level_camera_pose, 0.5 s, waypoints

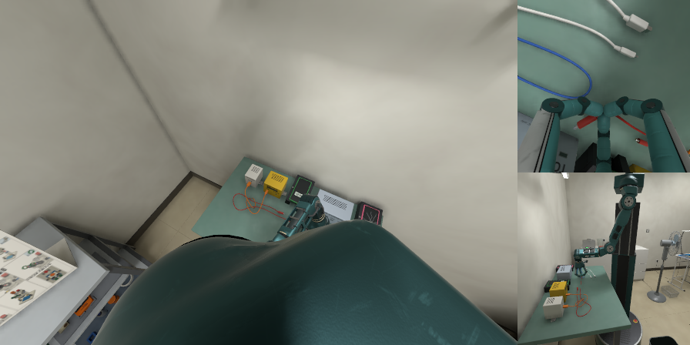R 239 860 220, -11 99 -9, -94 -7 33, 3, tips 0 -10 136, 7 4 136, -9 5 136. Base. Head -38 57. Camera 896, 0 84 54, 100 0 0
R560715305489599491406493533003t500500500i500500500m500500500 B500500500 E500500

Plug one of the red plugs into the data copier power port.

R573715308495599491400495497000t500504498i497498497m505497497
